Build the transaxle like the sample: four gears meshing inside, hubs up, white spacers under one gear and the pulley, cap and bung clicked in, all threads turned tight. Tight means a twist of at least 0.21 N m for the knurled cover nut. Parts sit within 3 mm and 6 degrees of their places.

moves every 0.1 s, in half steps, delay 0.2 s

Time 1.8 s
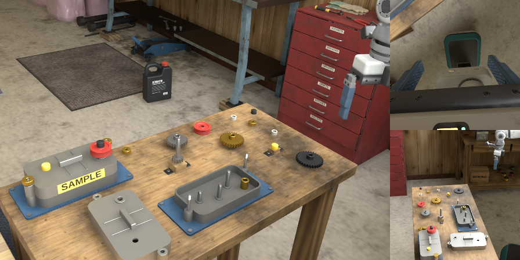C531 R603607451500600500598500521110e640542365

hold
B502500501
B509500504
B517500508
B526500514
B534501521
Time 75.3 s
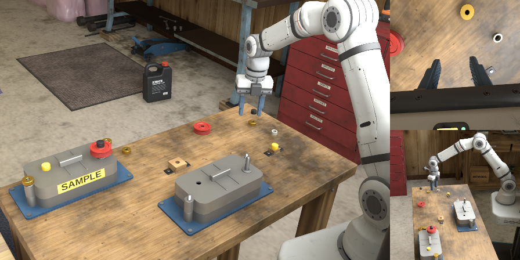C531 R559669561500600499600500507049e592566485

R514544540500482500500
R506532518501488498500
R502518505
R500506500
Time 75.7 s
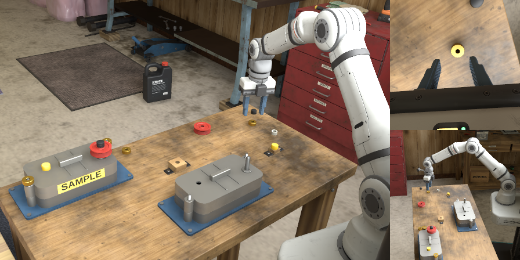C531 R564677575500600499597500524049e593575497

hold
hold
hold
R503512503
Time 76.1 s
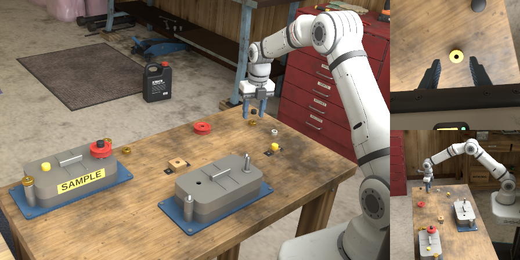C531 R564680576501600500596499527049e592577498

R505526504
R505534504
R502530501
R500520500
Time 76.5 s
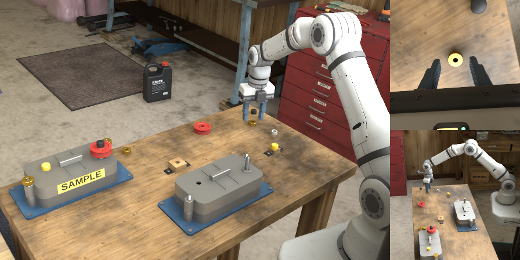C531 R565683576501600500596499527049e592578499

R500512500
hold
hold
hold
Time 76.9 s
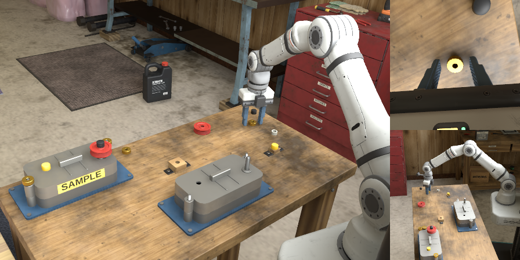C531 R565687576501600500596499527049e592580501

hold
R500500500502500501474
hold
hold
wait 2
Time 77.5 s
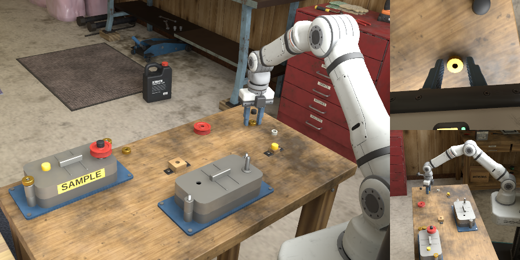C531 R565687576500600501596499527034e592580500

hold
R501496498
R500482496500498500495
R498464490500496500500
R493448469500484500500
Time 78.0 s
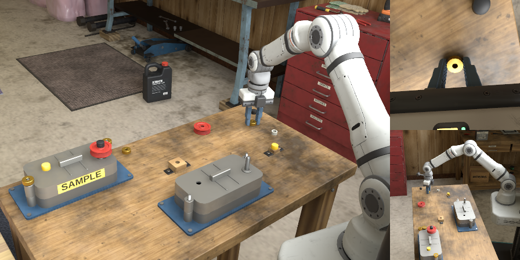C531 R565687576500600501596499527027e592580500

R490440446498474499500
R484440424498466499500
R482446412500462500500
R481454405499462502500
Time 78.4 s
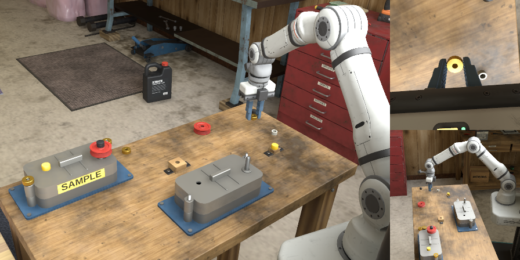C531 R564676569501600500592499539027e593573494

R480458403497462501500
R478462402498462499500
R479464400498462499500
R479466398500462500500
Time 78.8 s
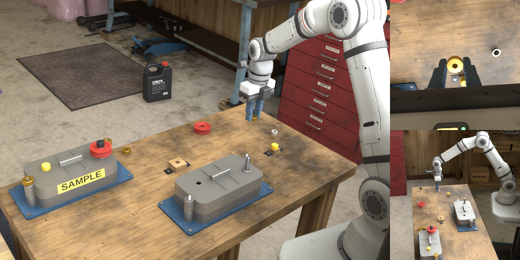C531 R560667549500600500578500563027e594561479

R479466400500462500500
R479468400498462499500
R479472400498462499500
R479478398497462501500
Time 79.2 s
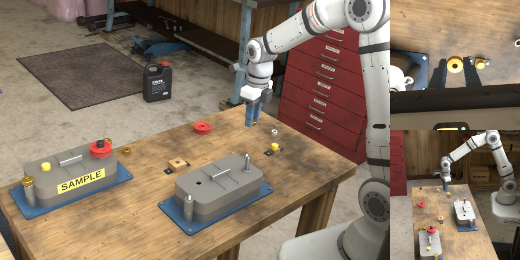C531 R555660529500600501558499581027e596552463

R479484398499462502500
R482498408500466500500
R484514424498470499500
R489532452498480499500
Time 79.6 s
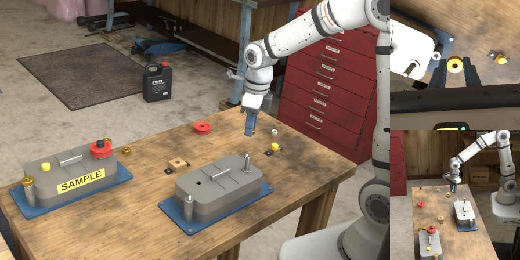C531 R551656508500600501534499594027e601546449

R494540478499488502500
R499532493499494502500
R500518500
hold
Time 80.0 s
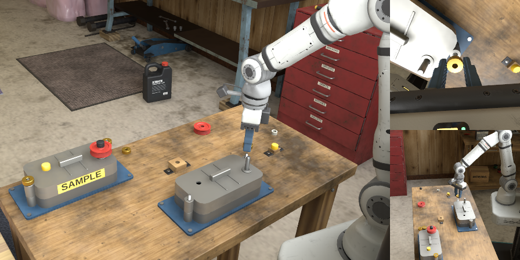C531 R549662499500600500521500598027e601546445

R500502500
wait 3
R502502501
R502504501
R500506500
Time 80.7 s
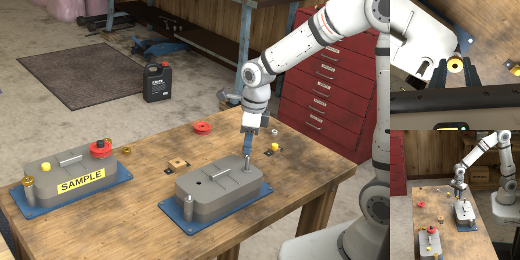C531 R549664499500600500521500598027e599546446

R500506500
R500506500
R500508500
R500508500
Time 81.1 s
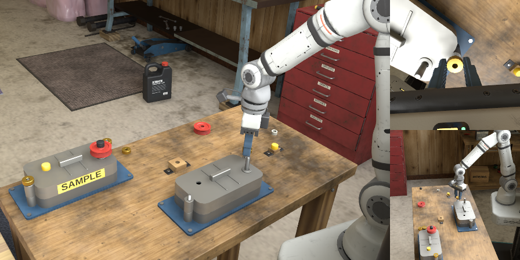C531 R549665499500600500521500598027e599546447

R500508500
R500508500
R500508500
R500508500
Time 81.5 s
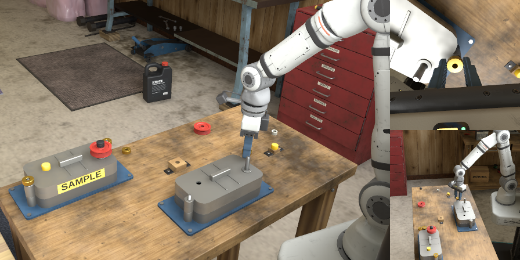C531 R549667499500600500521500598027e598547448

R500508500
R500500500
hold
hold
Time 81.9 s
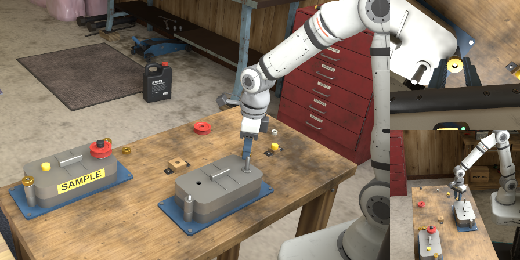C531 R549668499500600500521500598027e597547448

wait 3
R500500500500502500500
R500500500500532500500
R500500500500570500500
R500500500500594500500
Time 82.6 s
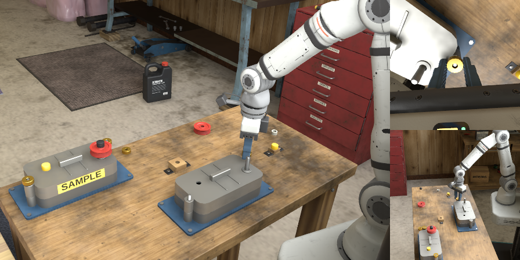C531 R549668499500600500521500598027e597547448

R500500500500600500500
R500502500500600500500
R500502500500600500500
R500502500500600500500
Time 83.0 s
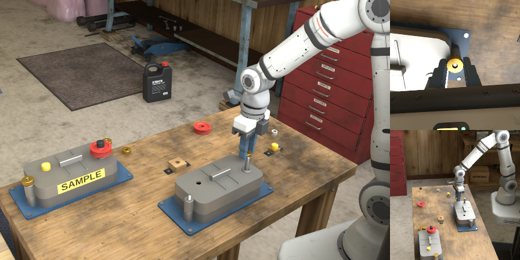C531 R549668499500600500571500570027e597547448

R500500500500600500500
R500500500500600500500
R500502500500600500500
R500502500500600500500
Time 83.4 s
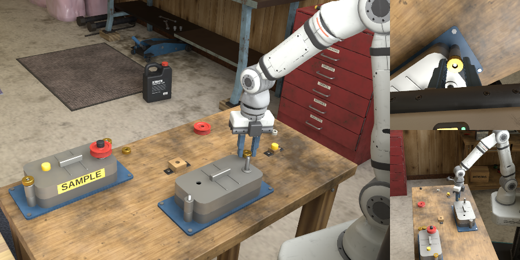C531 R549668499500600501600500507027e597547448

R500500500500602500500
R500500500500602500500
R500502500500600500500
R500502500500600500500
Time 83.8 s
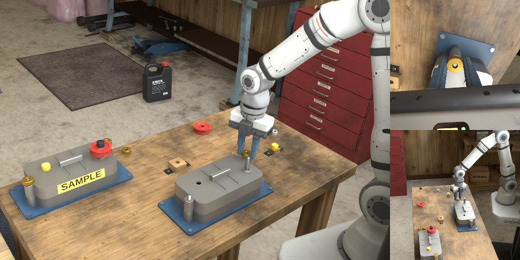C531 R549668499500600501580500440027e597547448

R500500500500600500500
R500500500500600500500
R500502500500600500500
R502500501500602500500
